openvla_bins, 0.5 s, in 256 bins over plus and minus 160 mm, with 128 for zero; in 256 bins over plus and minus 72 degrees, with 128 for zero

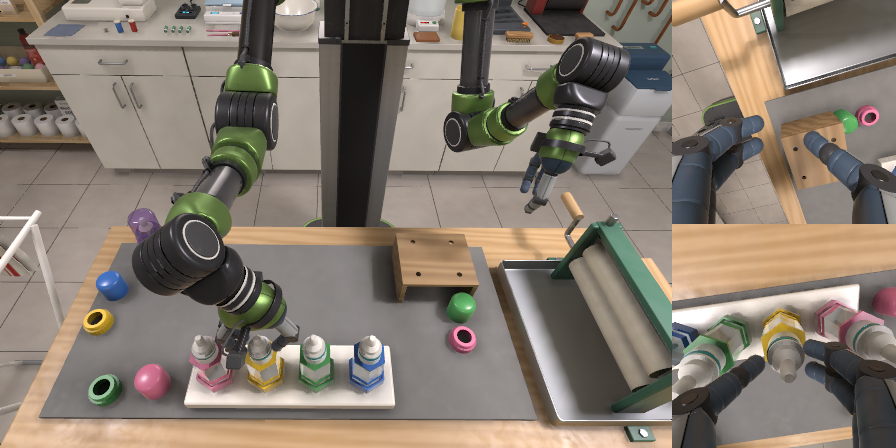R -120 187 593, -7 66 75, -100 -7 -2, 36, tips 0 -26 145, 12 26 147, -12 27 147. L 374 -52 720, -2 66 75, -36 70 -62, 36, tips 0 27 145, 12 -27 147, -12 -26 147. Base. Camera 734, 2 -66 -75

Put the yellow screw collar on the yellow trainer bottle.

126 105 102 128 128 128 77 128 127 128 128 128 128 128 128 128 128 128 128 128 128 128 74 128 128 128 128 128 128 128 128 128 128 128 128
